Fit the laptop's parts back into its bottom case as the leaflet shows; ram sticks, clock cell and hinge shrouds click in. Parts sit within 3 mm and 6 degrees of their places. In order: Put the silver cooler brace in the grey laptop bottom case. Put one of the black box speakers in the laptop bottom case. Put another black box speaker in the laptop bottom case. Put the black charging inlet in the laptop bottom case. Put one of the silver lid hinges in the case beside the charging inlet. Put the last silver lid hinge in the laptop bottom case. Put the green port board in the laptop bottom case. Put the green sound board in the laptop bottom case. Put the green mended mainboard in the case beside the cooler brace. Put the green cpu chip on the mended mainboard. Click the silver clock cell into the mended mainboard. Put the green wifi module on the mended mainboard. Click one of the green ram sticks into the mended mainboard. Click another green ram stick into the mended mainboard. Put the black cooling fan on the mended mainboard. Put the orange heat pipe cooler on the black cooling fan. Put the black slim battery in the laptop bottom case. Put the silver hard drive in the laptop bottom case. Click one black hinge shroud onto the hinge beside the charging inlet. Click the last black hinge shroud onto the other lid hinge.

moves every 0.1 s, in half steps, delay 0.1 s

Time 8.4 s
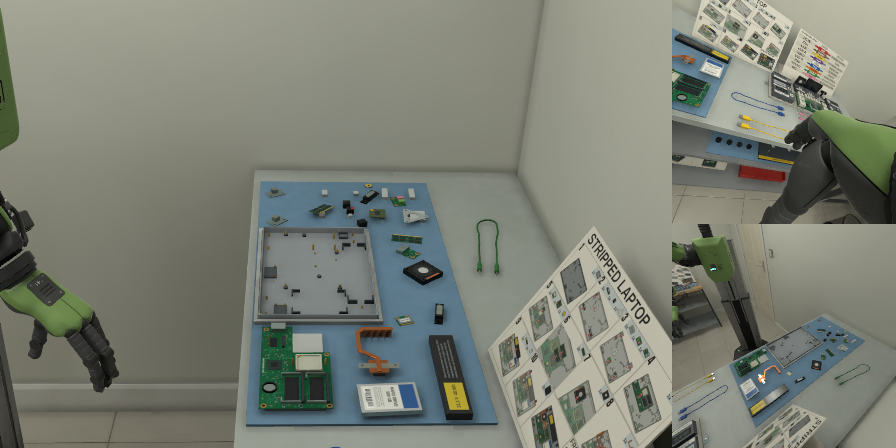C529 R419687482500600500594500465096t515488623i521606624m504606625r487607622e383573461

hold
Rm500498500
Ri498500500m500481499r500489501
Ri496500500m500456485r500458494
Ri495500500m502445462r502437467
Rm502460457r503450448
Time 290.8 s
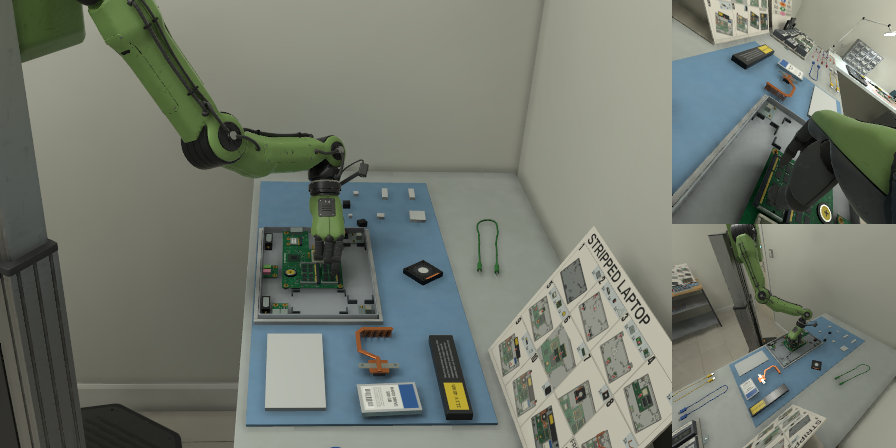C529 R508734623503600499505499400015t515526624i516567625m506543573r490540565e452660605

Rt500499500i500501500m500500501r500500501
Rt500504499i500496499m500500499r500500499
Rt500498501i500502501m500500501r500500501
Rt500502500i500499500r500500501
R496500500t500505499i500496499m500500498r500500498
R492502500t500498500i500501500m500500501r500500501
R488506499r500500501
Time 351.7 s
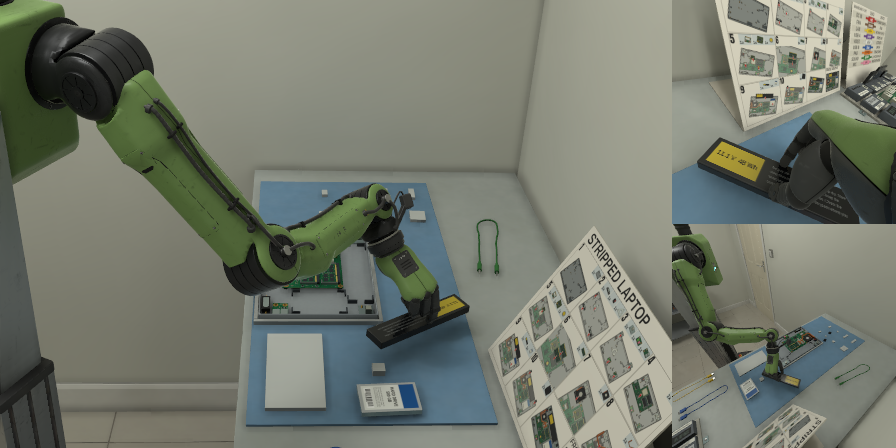C529 R547726571516596523565507425015t515527625i515567626m507545562r489543556e479670519

R494508510496450494500
R494508510496450494500
R491508512496450492500
R492506510496456492500
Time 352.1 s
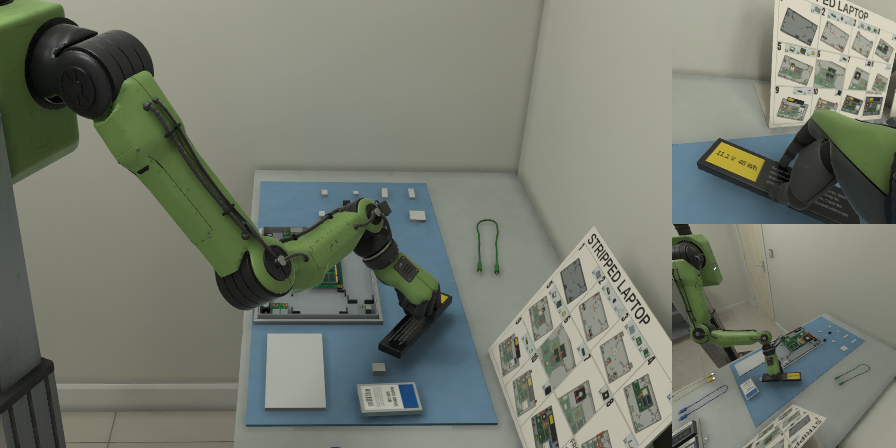C529 R546727573512596525589501454015t515527625i515567626m507545562r489543556e478669511

R492504506498466494500
R494502504498478496500
hold
hold
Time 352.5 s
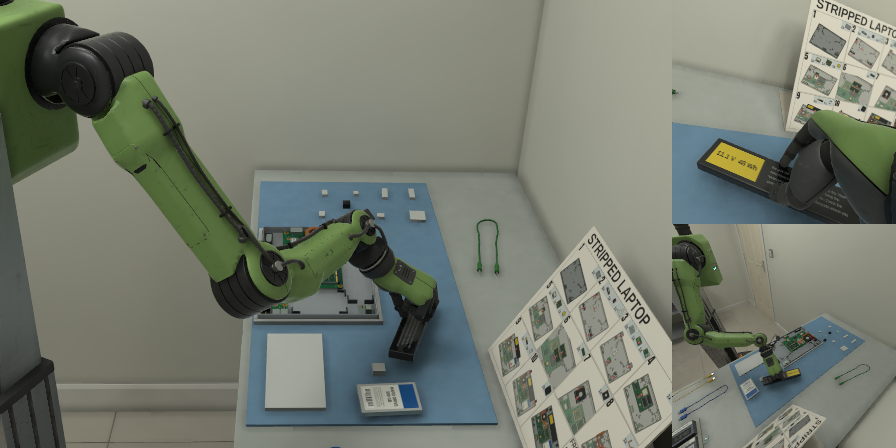C529 R545728574511596526595497470015t515527625i515567626m507545562r489543556e477668507

hold
hold
B500500501
B500500509
B500500525
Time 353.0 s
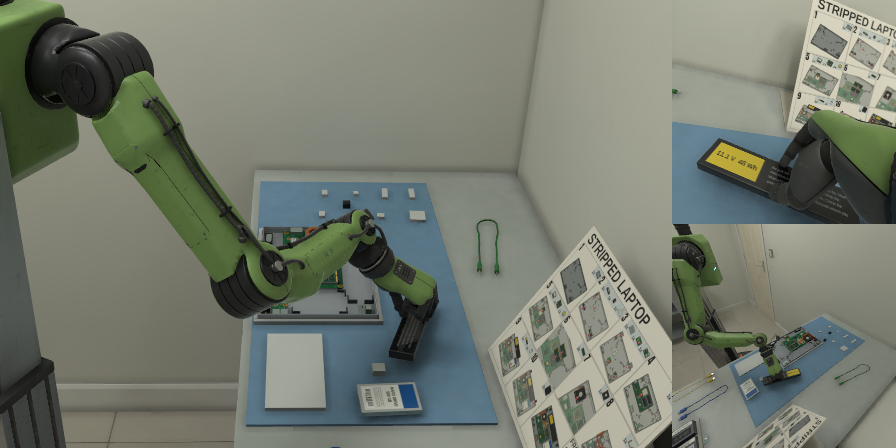C529 R545728575511596526595497470015t515527625i515567626m507545562r489543556e477668508

R500498504 B500500543
B500500556
R498498504 B500500564
R498498502 B500500568
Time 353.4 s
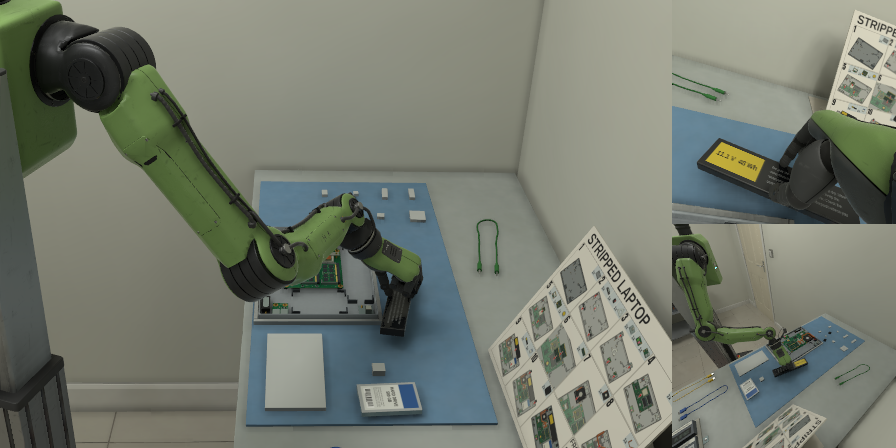C529 R538728596508596527598497483015t515527625i515567626m507545562r489543556e479669518

B500500566
R498496500 B500500558
B500500545
R500498498 B500500529
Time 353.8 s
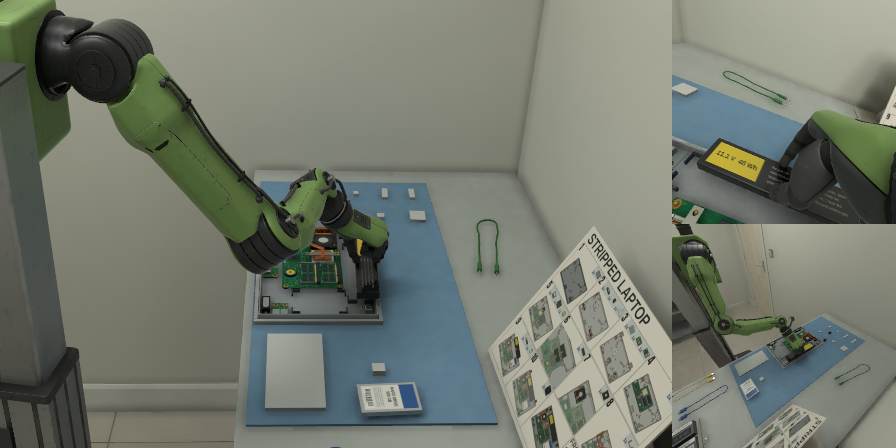C529 R522728625502596528600497502015t515527625i515567626m507545562r489543556e479669539

B500500512
R500498494
R500498496
hold
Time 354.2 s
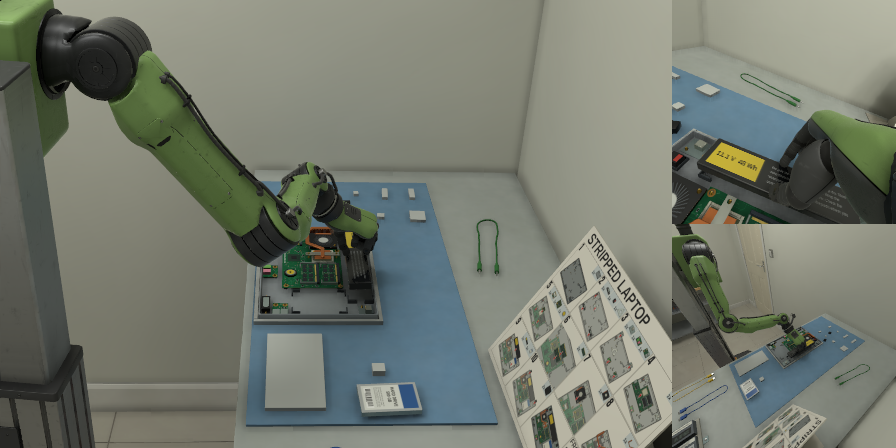C529 R520728628502596528600497504015t515527625i515567626m507545562r489543556e479668541

hold
R500498500
R502504498502502500500
R504512496502504502500
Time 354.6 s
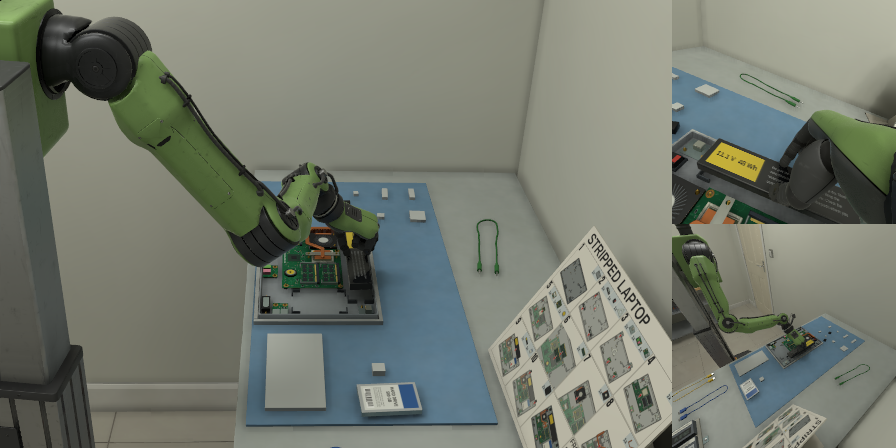C529 R520729628502596528600497504015t515527625i515567626m507545562r489543556e479668541

R502518496
R500518500500500502500
R500516500500500502500
R500512500
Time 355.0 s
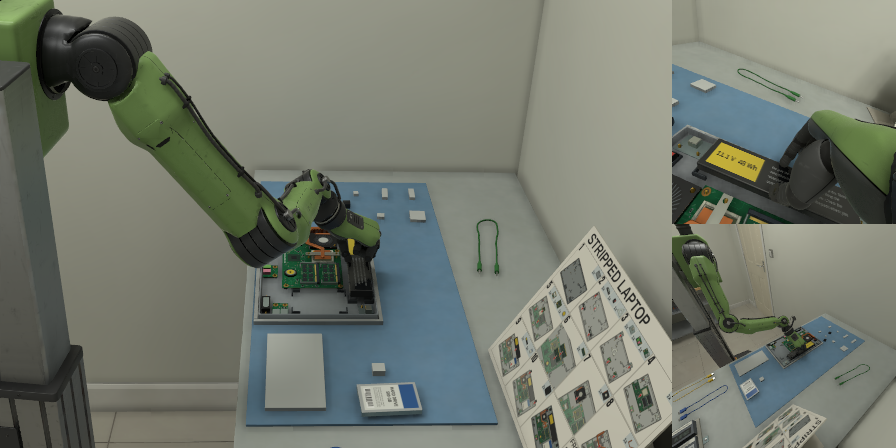C529 R521732627500596529600499503015t515527625i515567626m507545562r489543556e478669542

R500510498
R498508500500500502500
hold
R500500500500500500500
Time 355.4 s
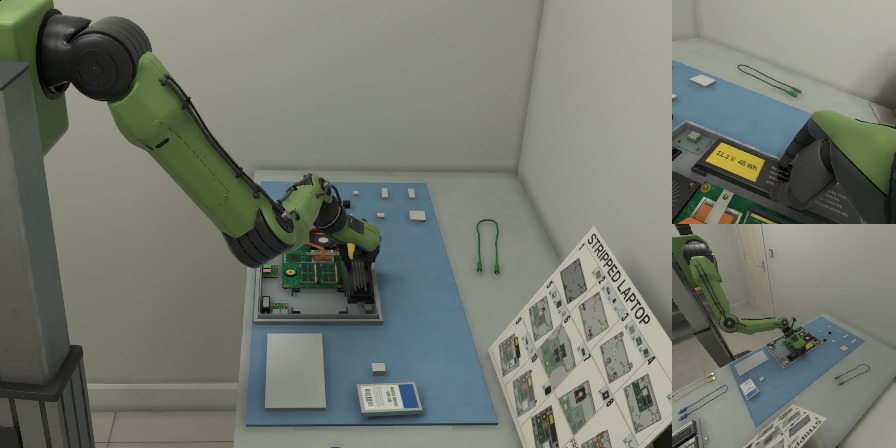C529 R521735627499596529600500502015t515527625i515567626m507545562r489543556e477670543

hold
hold
Rt502519494i503481494
Rt502514496i502486496m500499503r501499502
Rt501505498i501495498m500498507r501499505
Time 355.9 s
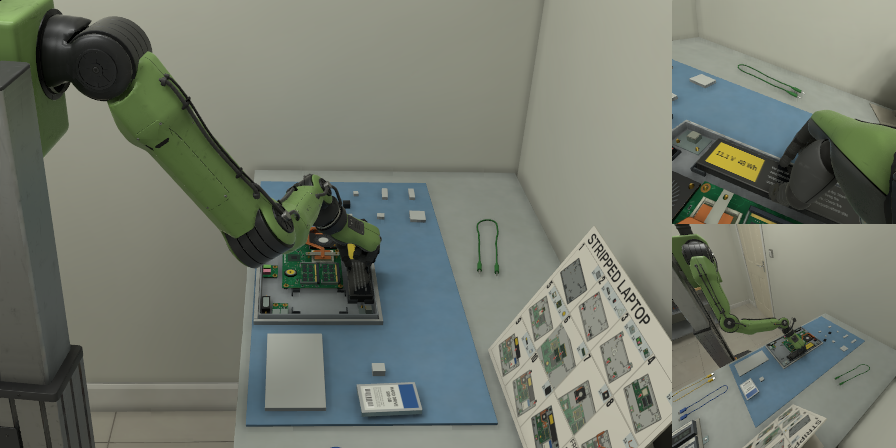C529 R521735627499596529600500502015t515527625i516567626m507545563r489543556e477670543

Rt500499499i499501499m500500508r501498509
Rt500498500m500501507r500498508
R498500500i499501500m500500505
R498500500
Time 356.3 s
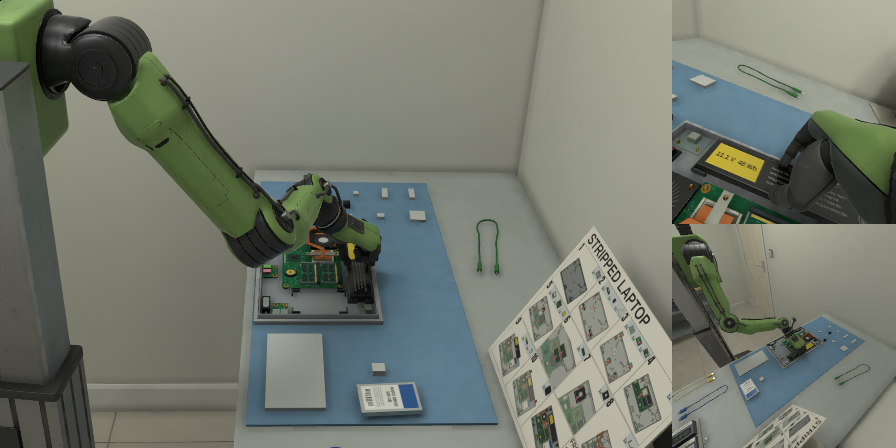C529 R521735627499596529600500503017t515525624i515569625m507544572r490540565e477670543

R498498500
R500492498
R500486496500500498500
R498484496
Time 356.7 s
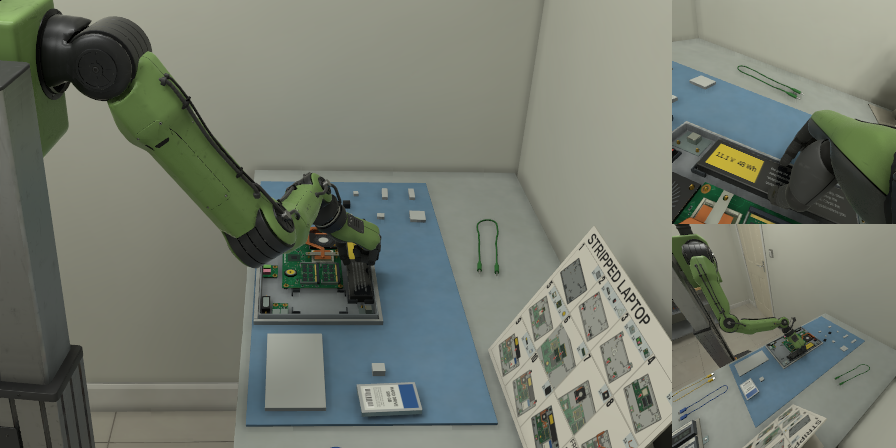C529 R521734627500596529600499502017t515524625i515569625m507543574r490540566e477670542

R498488498500500498500
hold
R500500500
hold
hold
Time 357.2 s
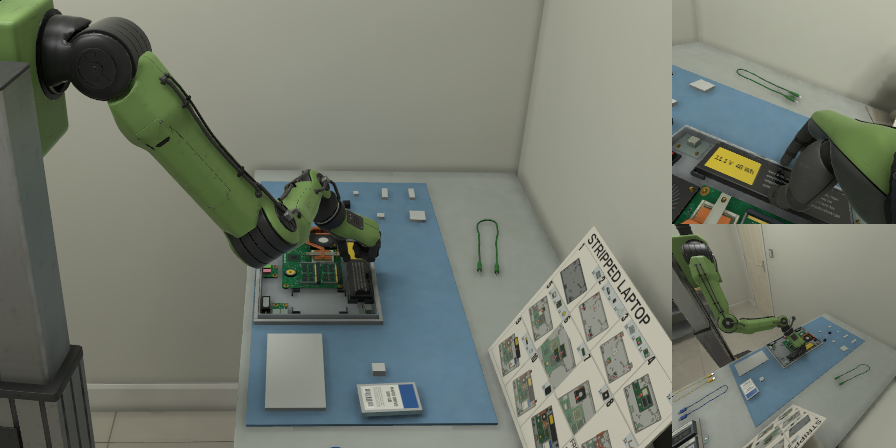C529 R521732627501596529600498502017t515524625i515569625m507543574r490540566e478669541

hold
B498500496
B492500484
Rt500501500 B483500466
R500498492 B475501449
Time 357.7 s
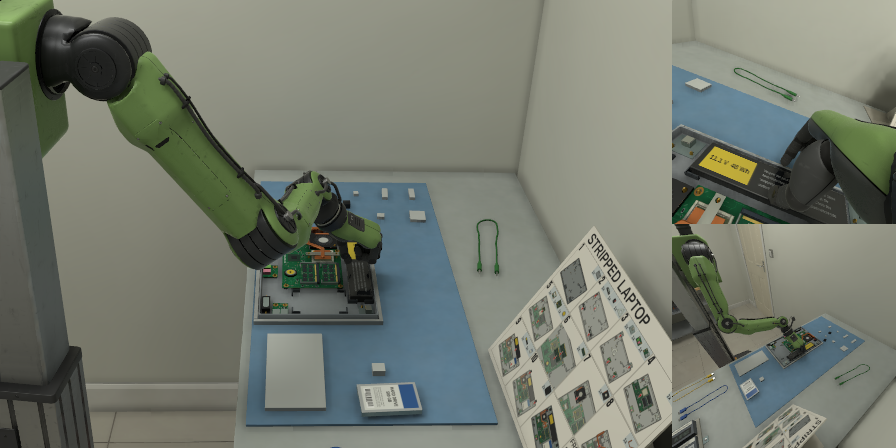C529 R523732621502596528600498499017t515524625i515569625m507543574r490540566e478669534

B469502437
R500498492 B466502432
B466502433
B469502438
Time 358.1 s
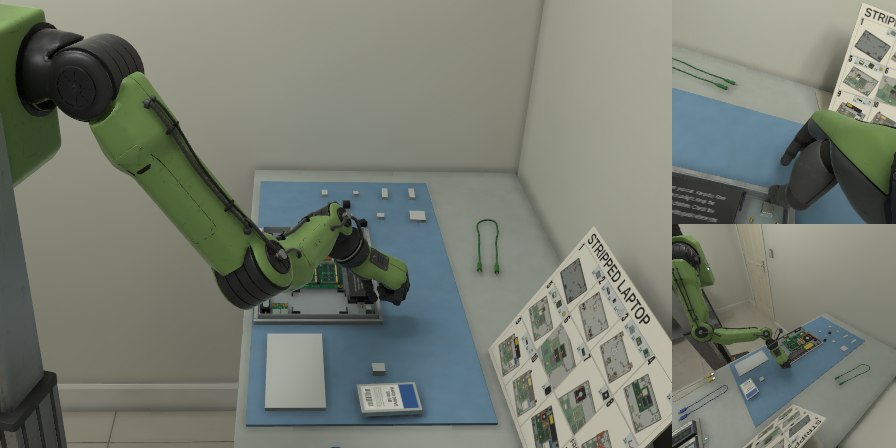C529 R535732580507596528598498481016t515525625i515569625m507543574r490540566e475669501

B474501448
B482501465
R500500504 B491500482
R502500508
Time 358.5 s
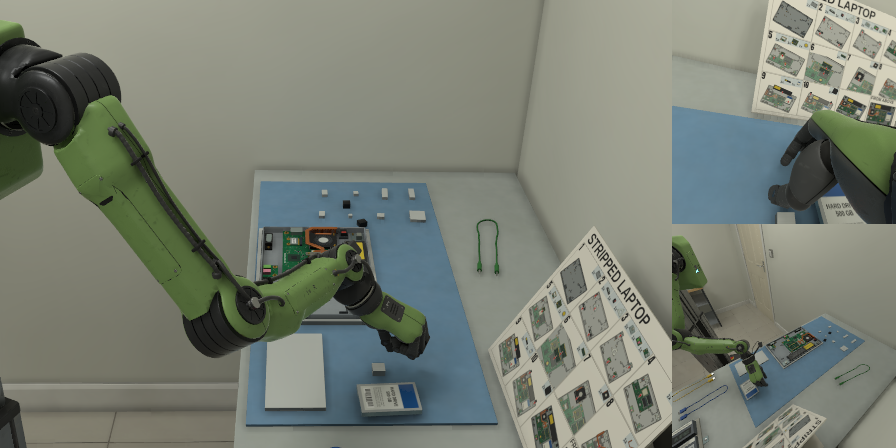C529 R539732548511596527595498468016t515525625i515569625m507543574r490540566e470669483

R502500510
hold
hold
hold
